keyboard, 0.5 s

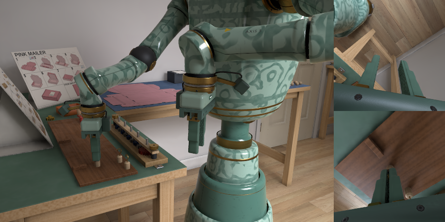R -197 362 794, 1 100 1, -4 0 100, 3. L 67 250 613, -1 100 1, -36 0 -93, 35. Base. Camera 403, 0 28 96, 100 -1 0

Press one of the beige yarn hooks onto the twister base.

R> r18 x3
